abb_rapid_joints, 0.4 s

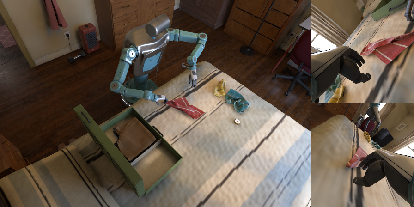R joints 49 51 -33 104 88 -61 -40, 545 -202 54, 8 18 -98, 38 90 20, 40, tips 15 19 124, 21 74 125, 4 74 125. L joints 110 46 -100 118 47 -54 62, 592 118 127, 13 -6 -99, -90 42 -14, 39, tips 15 -20 124, 21 -74 125, 4 -74 125. Torso joints 113. Base. Camera 1235 -1018 1409, -42 45 -79, 66 75 7
T_ROB_R: MoveAbsJ [48.8,51.0,-32.7,104.5,87.6,-61.4,-40.2], vmax, fine, tool0;
T_ROB_R: g_MoveTo 39.7;
T_ROB_R: Set_thumb [15.2,19.3,124.3];
T_ROB_R: Set_index [21.1,74.2,125.3];
T_ROB_R: Set_middle [3.8,73.8,125.3];
T_ROB_L: MoveAbsJ [109.9,46.3,-100.1,117.6,46.6,-53.9,62.3], vmax, fine, tool0;
T_ROB_L: g_MoveTo 38.9;
T_ROB_L: Set_thumb [15.3,-20.0,124.1];
T_ROB_L: Set_index [21.0,-73.9,125.3];
T_ROB_L: Set_middle [4.1,-74.1,125.1];
Set_torso [113.1];
Set_base [0.0,0.0,0.0];

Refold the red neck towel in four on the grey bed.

T_ROB_R: MoveAbsJ [49.0,52.2,-32.6,105.2,86.6,-61.9,-38.1], vmax, fine, tool0;
T_ROB_R: g_MoveTo 39.5;
T_ROB_R: Set_thumb [15.2,18.9,124.5];
T_ROB_R: Set_index [21.0,73.6,125.5];
T_ROB_R: Set_middle [3.8,73.9,125.3];
T_ROB_L: Set_thumb [15.4,-19.7,124.1];
T_ROB_L: Set_middle [4.1,-74.8,125.3];
